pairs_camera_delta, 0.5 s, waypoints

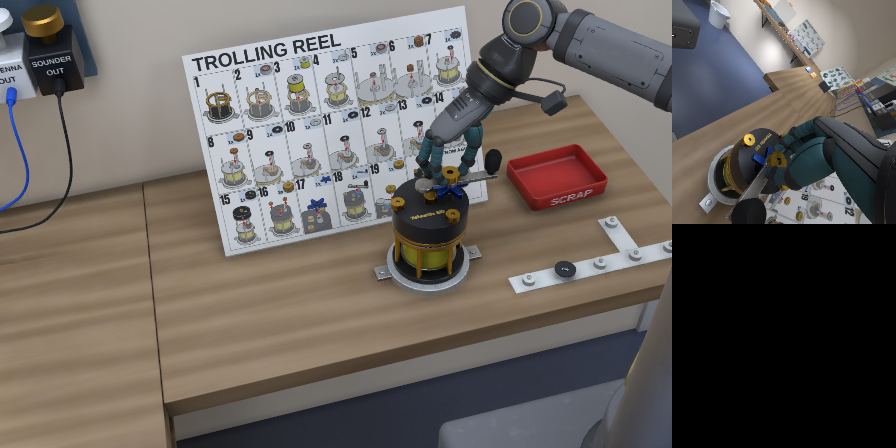R 152 -69 999, 6 70 71, -94 28 -19, 18, tips 14 24 105, 21 55 106, 5 55 105. Base. Camera 1658, -6 -71 -70

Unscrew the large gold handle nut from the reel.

position x=+0 y=-1 z=+1 rotation rx=-1.7 ry=-11.7 rz=-11.5 grip=-14 thumb thumb_x=-1 thumb_y=+2 thumb_z=-1 index index_x=-1 index_y=-1 index_z=-1 middle middle_x=+0 middle_y=-1 middle_z=+0 | base forward=+0 left=+0 turn_left=+0.0
